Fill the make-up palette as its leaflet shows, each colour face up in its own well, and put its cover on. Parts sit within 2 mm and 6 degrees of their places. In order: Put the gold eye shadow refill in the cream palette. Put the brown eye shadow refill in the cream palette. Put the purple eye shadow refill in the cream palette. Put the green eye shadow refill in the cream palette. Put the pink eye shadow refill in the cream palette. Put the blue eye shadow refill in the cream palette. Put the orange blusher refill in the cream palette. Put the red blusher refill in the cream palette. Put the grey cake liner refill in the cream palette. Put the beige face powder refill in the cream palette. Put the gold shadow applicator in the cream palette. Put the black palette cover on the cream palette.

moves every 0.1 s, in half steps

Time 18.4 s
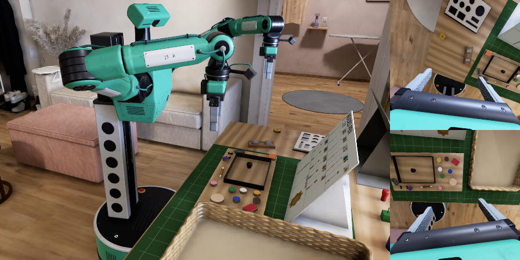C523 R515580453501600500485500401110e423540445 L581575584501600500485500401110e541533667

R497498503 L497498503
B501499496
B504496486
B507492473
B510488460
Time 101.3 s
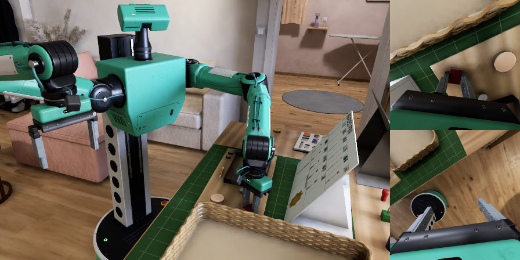C523 R430580398501600500434500425110e348540441 L546650442500600500442500582029e557575532

L513462524
L532466550500498500500e536468543
L547480578500496500500e554468565
L556488589500492500500
L557494593500490500500
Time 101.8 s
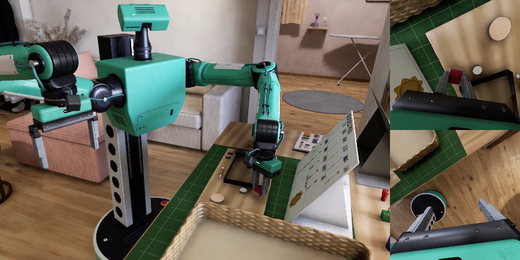C523 R430580398501600500434500425110e348540441 L557644459501600499439501579029e569567547

L557498593501490501500e550490581
L557498591501492501500e543490580
L557498591500492500500e539492581
L557500593500490500500e535494583
L557498593500490500500e530496587
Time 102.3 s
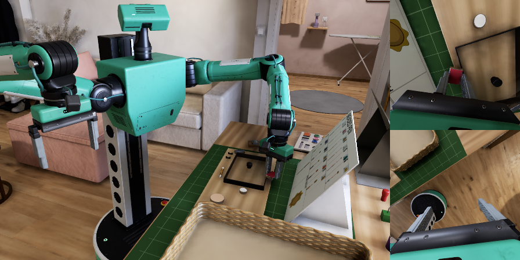C523 R430580398501600500434500425110e348541441 L573644484500600499432501573029e582564571

L556498592501490501500e525498584
L556498592501490501500e520500583
L557498591500490500500e516502584
L557498591500490500500e512504586
L556498592500492500500e508504582
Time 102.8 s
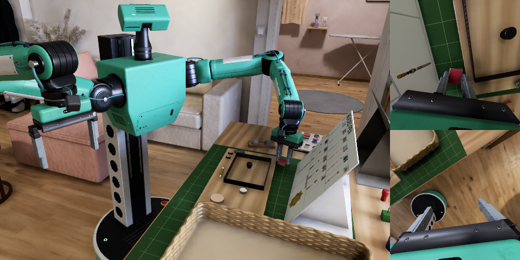C523 R430580398501600500434500425110e348541441 L590644509500600499425500566029e588564597

L556498592501492499500e503504581
L557500591501490499500e499504579
L557500591500490500500e496506574
L557498591500490500500e493510574
L557498591500490500500e490512571
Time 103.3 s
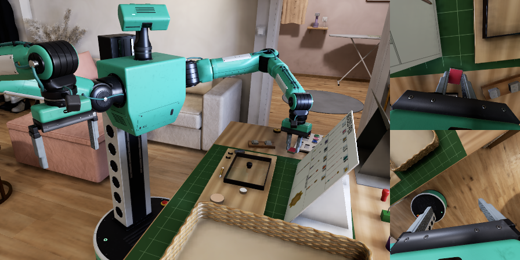C523 R430580398501600500434500425110e348541441 L606644534500600499419501559029e587565620

L556498592500490500500e488510568
L556498592500492500500e485506565
L556498589500492500500
L556498589500490500500
L556500589501490499500
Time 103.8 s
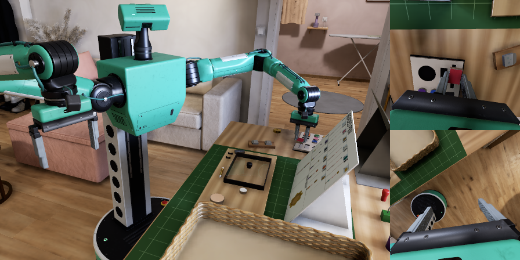C523 R430580398501600500434500425110e348541441 L622644559500600499414500552029e583568640

L556504589501490499500
L553508584500490500500e485508536
L541514567500492500500e491504521
L527516545
L512510522501498499500
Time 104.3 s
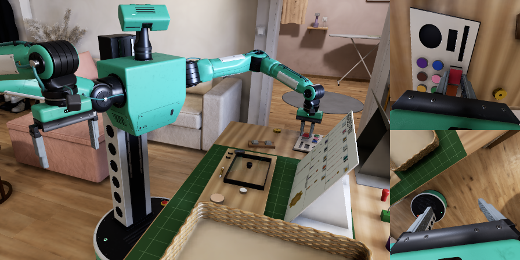C523 R430580398501600500434500425110e348541441 L634647577500600499411500546029e579571649

hold
hold
L497498500
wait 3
L499498499
hold
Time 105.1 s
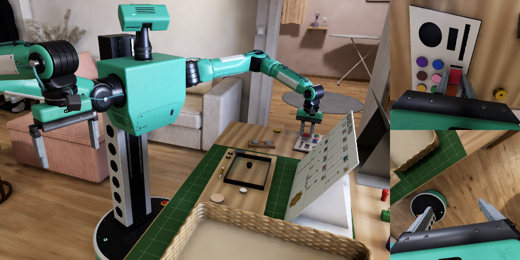C523 R430580398501600500434500425110e348541441 L634648577500600500411500546029e579571649

L497498500
hold
hold
L499500501
L497504500
L497508500
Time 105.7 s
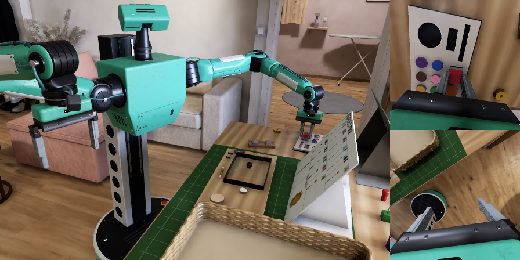C523 R430580398501600500434500425110e348541441 L633648577500600500411500546029e579571649

L499508501
L499508501
L499508501
L499506501
hold
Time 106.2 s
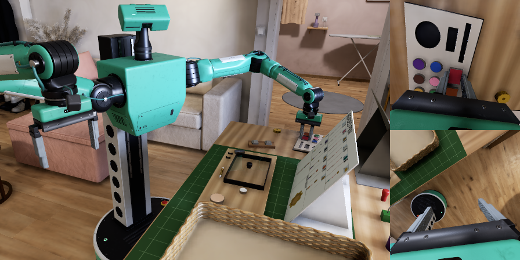C523 R430580398501600500434500425110e348541441 L634651577500600500411500546029e580572649

hold
L499500501500500500510
L499500501500500500505
hold
hold
L496488502
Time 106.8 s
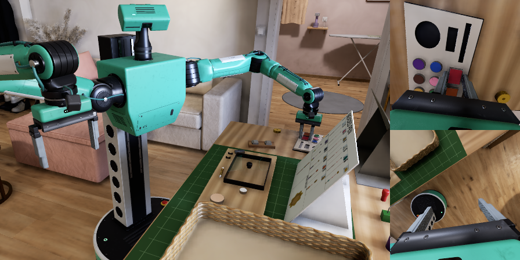C523 R430580398501600500434500425110e348541441 L634651577500600500411500546034e580572649

L492470500
L473458496500504500500
L440458490500512500500
L415470485500520500503
L403482485500526500500e486496523
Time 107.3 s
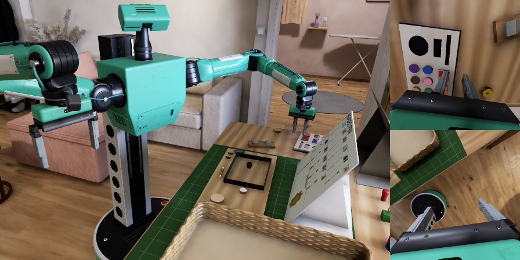C523 R430580398501600500434500425110e348541441 L622642575501600500415501553037e577571655

L401492483499530501500
L400498480500530503500
L400500477501530501500
L402498473500530500500
L404500467499530501500
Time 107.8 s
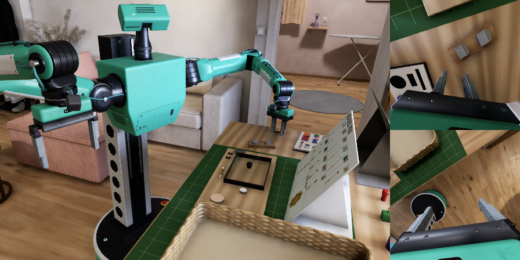C523 R430580398501600500434500425110e348540441 L594641568501600500434501575037e575572658

L407500461500530503500e516486471
L410498456500530503500e523482456
L411498451500530500500e527480443
L415500447500530500500e530476434
L418500444499530501500
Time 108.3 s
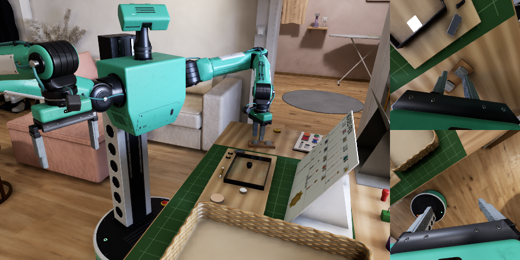C523 R430580398501600500434500425110e348540441 L570641555501600500459500591037e581567645

L421500441499530501500
L422502442499530501500
L434506451499526501500
L451512464499520501500e512492429
L470510480499512501500
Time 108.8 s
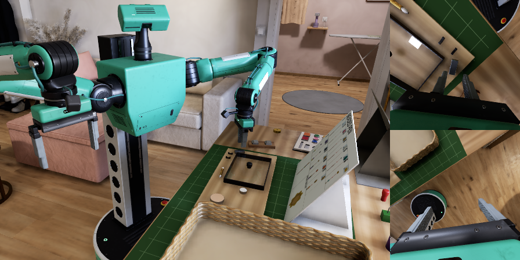C523 R430580398501600500434500425110e348540441 L550643541500600500483500599037e587563623

hold
L499500501500500500500
L500500503
hold
L501504501500500500494
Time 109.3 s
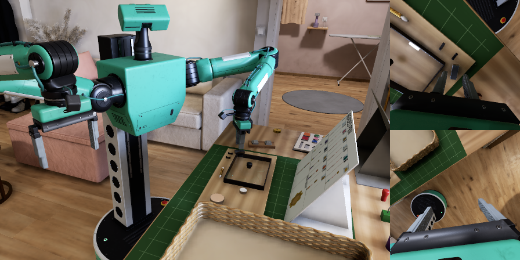C523 R430580398501600500434500425110e348541441 L549644540500600500485500599037e587563620

L503512503
L504520504499502501495
L503524503
L501520501500500500500
L500514503
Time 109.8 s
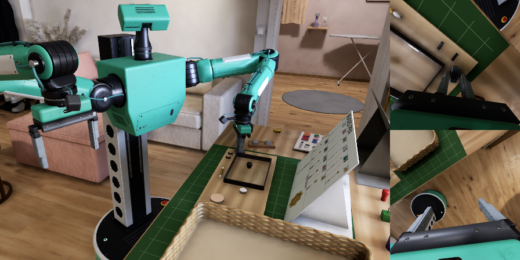C523 R430580398501600500434500425110e348540441 L550649540500600500486500599026e588566620

L499506501
hold
hold
L500500503500500500494
hold
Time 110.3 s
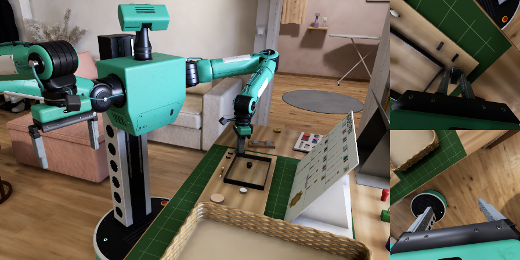C523 R430580398501600500434500425110e348540441 L550650540500600500486500599020e588566619

L500498503500500500494
hold
L499498501499500499494
hold
L500500503500500500500
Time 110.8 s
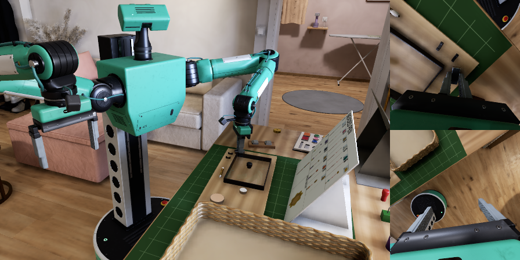C523 R430580398501600500434500425110e348541441 L550650540500600500486500599017e588566620

hold
hold
hold
L499498501
L504488501
L510472501
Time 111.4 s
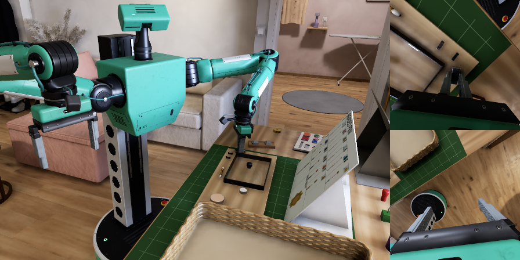C523 R430580398501600500434500425110e348541441 L551648540500600500486500599017e588566620

L533468501500492500500
L565474498500478500500
L589484496500470500500e495498528
L599492498500468500500e495496520
L600498499500468500500
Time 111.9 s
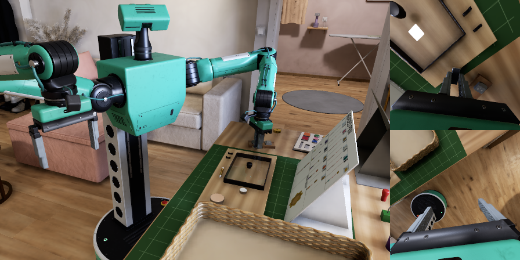C523 R430580398501600500434500425110e348541441 L572644539499600500463500593017e586564627

L599500503499466499500
L599498509500466497500
L598498516500468497500
L597498523499468499500e497502511
L594500532500466500500e496500516
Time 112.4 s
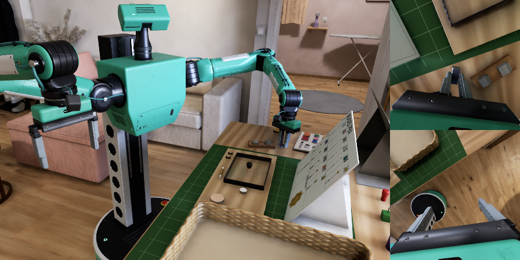C523 R430580398501600500434500425110e348541441 L599644543499600500435500576017e585566631

L591498537501466499500e496504516
L589500543500468497500e496506516
L587502545500468497500
L586504546500468500500
L572512541500472500500
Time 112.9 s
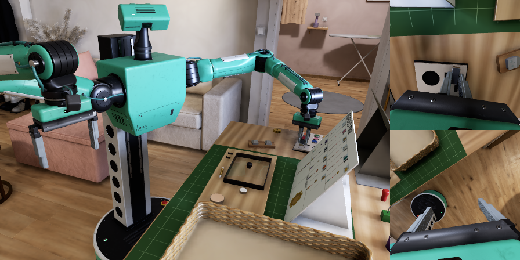C523 R430580398501600500434500425110e348540441 L624645554499600500415499552017e584568635

L549520530501480499500
L527516518500488497500
hold
hold
L499498499500500500500
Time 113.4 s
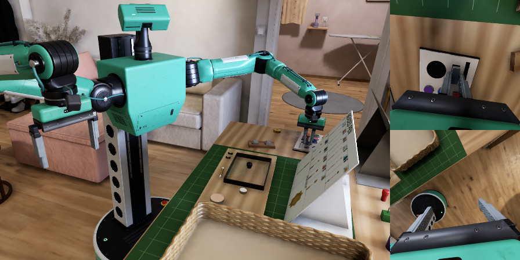C523 R430580398501600500434500425110e348541441 L629648557500600500411500546017e584570636

hold
hold
L499500501
L497502500
L499506499
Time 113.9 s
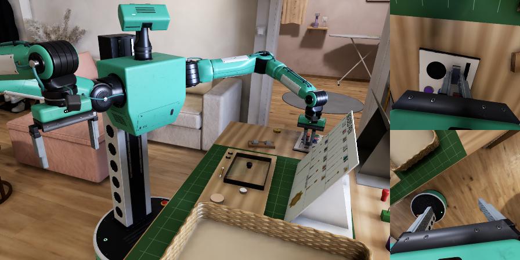C523 R430580398501600500434500425110e348540441 L629648557500600500411500546017e585570635

L500508500
L499510501e503498491
L499510501
L499512501
hold
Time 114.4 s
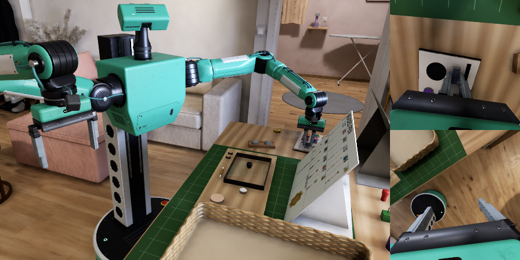C523 R430580398501600500434500425110e348540441 L630649557500600499411501546017e585570635

L499500501
hold
hold
hold
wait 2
L499496501
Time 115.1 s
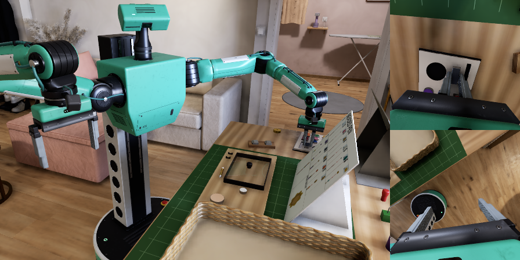C523 R430580398501600500434500425110e348540441 L630649557500600500411500546017e585570635

L499492501
L499492501
hold
hold
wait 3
L499498504
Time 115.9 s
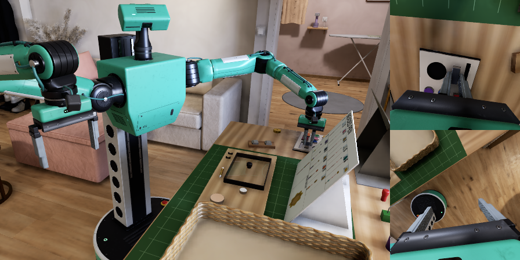C523 R430580398501600500434500425110e348540441 L629648557500600500411500546017e585570635

hold
hold
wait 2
L499500501
L499504504
L499508504
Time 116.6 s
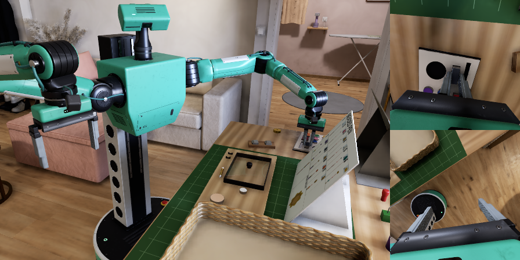C523 R430580398501600500434500425110e348540441 L629649557500600500411500546017e585570635

L499508501
L499510501
hold
L499502501
hold
hold
L499498501
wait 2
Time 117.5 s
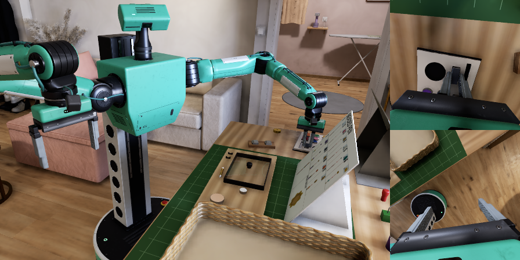C523 R430580398501600500434500425110e348540441 L629650557500600500411500546017e585571635

hold
L499500501500500500510
L499500501500500500505
hold
hold
L499490501
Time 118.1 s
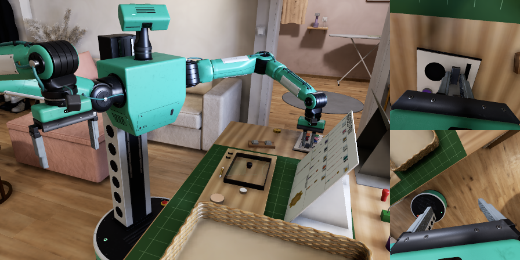C523 R430580398501600500434500425110e348540441 L629651557500600500411500546022e585571635

L494472500
L479460491500498500540
L448460476500498500540
L423468462501498501529
L411482457e502484486
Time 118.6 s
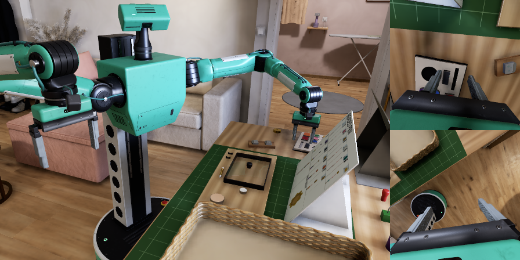C523 R430580398501600500434500425110e348540441 L619642552500600500410500544064e584568636

L408492454500496500500e505484477
L407496453e506488473
L406498454500496500500e508492469
L407500456e509492462
L408498454499496501500e509488456
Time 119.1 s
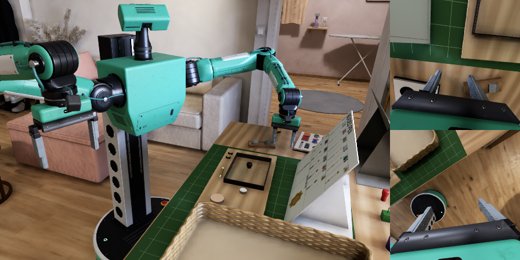C523 R430580398501600500434500425110e348540441 L593641539501600500409500542064e586565629

L410498453500496503500
L411498448501496501500
L412500444500496500500
L415500441e507492423
L421498435499496501500e502488414
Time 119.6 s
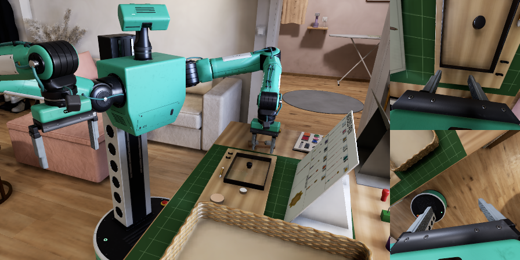C523 R430580398501600500434500425110e348540441 L569641524500600501408500538064e588562611

L425498431e498490407
L429498430500496500500e493494403
L433498425e489496401
L437498421499496501500e483500401
L440500418499496501500e478502402
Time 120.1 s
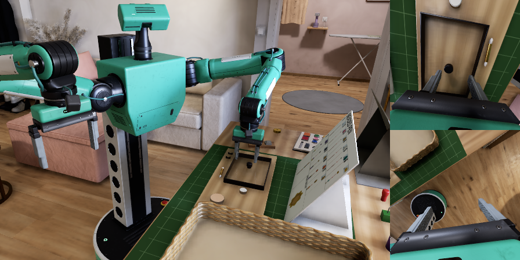C523 R430580398501600500434500425110e348540441 L549641503500600501406500534064e585560584

L446500415e472504402
L450498414499496499500e468506406
L450498414e462510406
L448498412499496501500e457510409
L448498412497496500500e453510413
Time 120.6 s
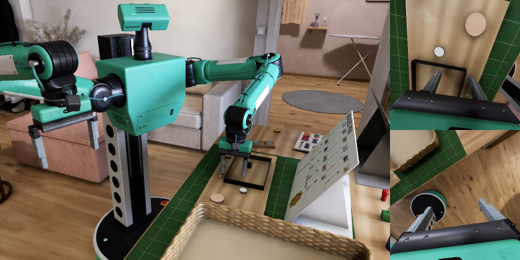C523 R430580398501600500434500425110e348540441 L534641478500600501405499531064e574561557

L450500414499496499500e447514414
L451502415e444516419
L456506425497498500500
L466510443497498500500
L479510464
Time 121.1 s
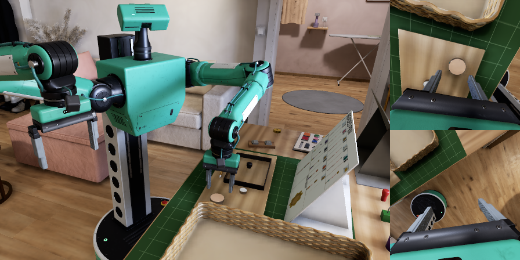C523 R430581398501600500434500425110e348540441 L521643456500600501404500528064e560566537

L491504486
hold
hold
hold
L502508504500498500494
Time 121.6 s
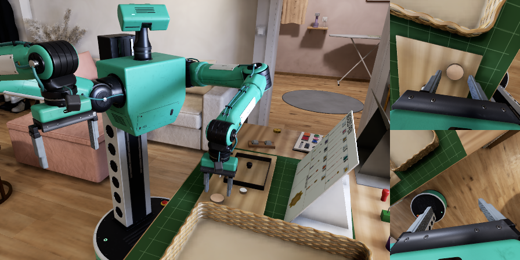C523 R430580398501600500434500425110e348540441 L520644454500600500404500528064e559567535

L502518504
L502522504
L499522504
L499516504
L500508503
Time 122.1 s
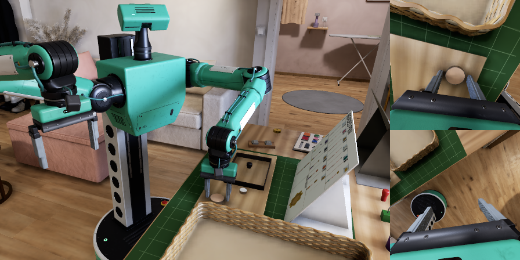C523 R430580398501600500434500425110e348540441 L520650454500600500404500527058e559570535

hold
L500500503
L500498503500500500494e496498496
Le496498496
L499498501499500499494
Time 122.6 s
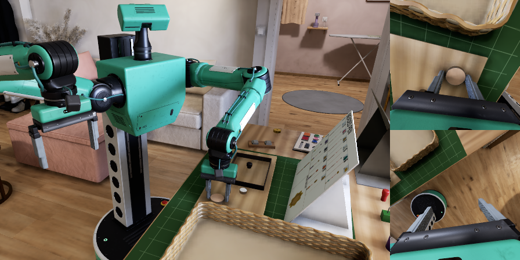C523 R430580398501600500434500425110e348540441 L520650454500600501404500527052e559570535

hold
L500498503500500500494
hold
hold
hold
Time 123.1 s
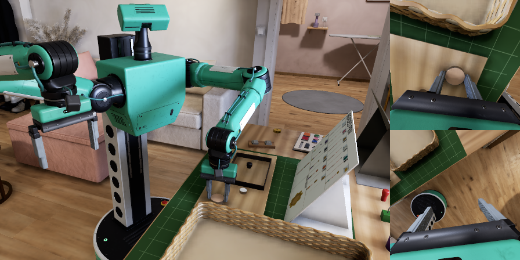C523 R430580398501600500434500425110e348540441 L520650454500600500404500527046e559570535

L503476506
L510456512
L529450536500498500500e526470533
L550458561500494500500e545468560
L565472573499490501500e553474572
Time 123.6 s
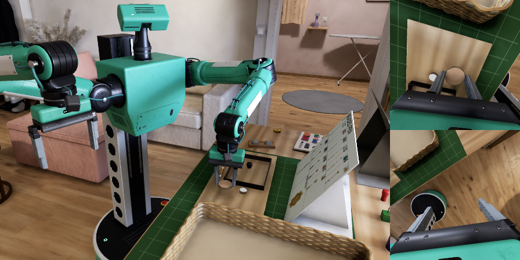C523 R430580398501600500434500425110e348540441 L528640463500600500403500524046e565563543

L570486580501490501500e553486578
L571494582501490501500e549492579
L570498580501488499500e544496581
L570498580501488499500e539496581
L571498582500488500500e535494585
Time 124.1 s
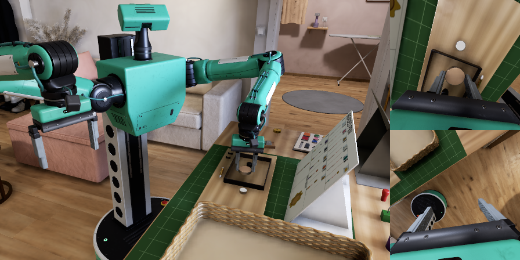C523 R430580398501600500434500425110e348540441 L549639485500600500401500514046e579560567

L573498580500488500500
L571498579500488500500
L574498576501488501500
L575498575501488501500e515502577
L578498572501488499500e510498579
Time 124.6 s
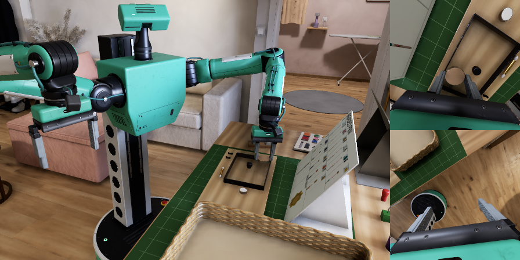C523 R430580398501600500434500425110e348541441 L570639506499600500400499502046e586560592

L580498570501488499500e508504576
L581500569500488500500e505508571
L584500566500488500500e502508568
L586498563500488500500e500512561
L588498562500488500500e498512554
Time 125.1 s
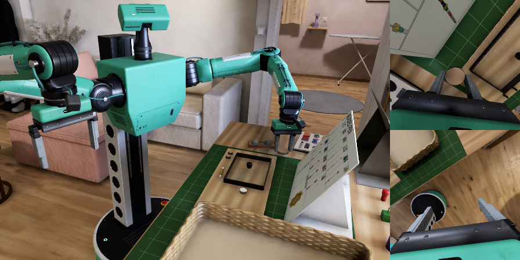C523 R430580398501600500434500425110e348541441 L593639524499600500400499490046e588562612

L588498559500488497500e497508544
L589498557500488497500e497508535
L589498557500490500500e497510533
L589498557500490500500e498512526
L590500556501488499500e499512516
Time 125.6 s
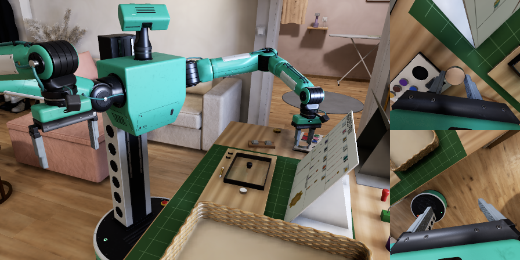C523 R430580398501600500434500425110e348540441 L619639539499600500402499480046e587565624

L589504554501488499500e499510510
L585514553499488499500e500510506
L579522550499488499500
L556532537501490499500
L529536519501494499500
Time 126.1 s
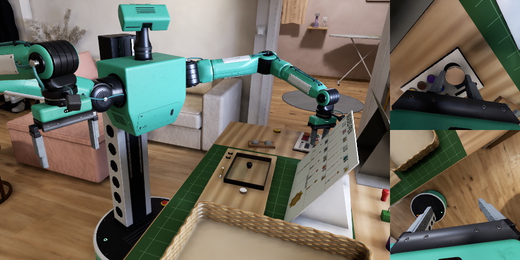C523 R430580398501600500434500425110e348541441 L639646551499600500405499470046e587569625

L510524507
hold
hold
hold
hold
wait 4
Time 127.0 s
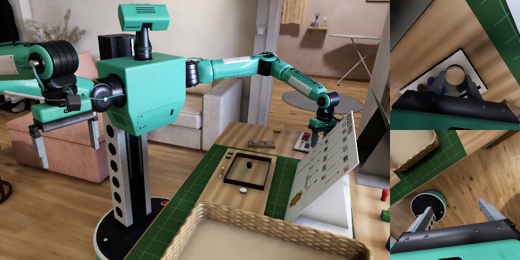C523 R430580398501600500434500425110e348541441 L640648552500600500405500469046e587570625

L499498499
L499502499
L499506499
L499508501499500499500
L499508501
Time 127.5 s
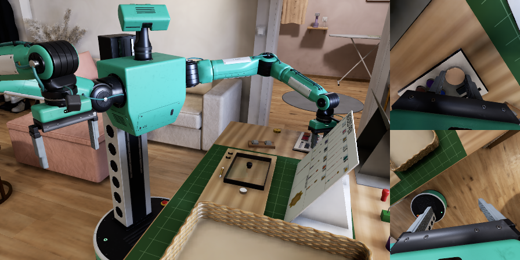C523 R430580398501600500434500425110e348541441 L640649551500600500405500469046e587571625

L499508501
hold
L499502501
hold
hold
L499498501
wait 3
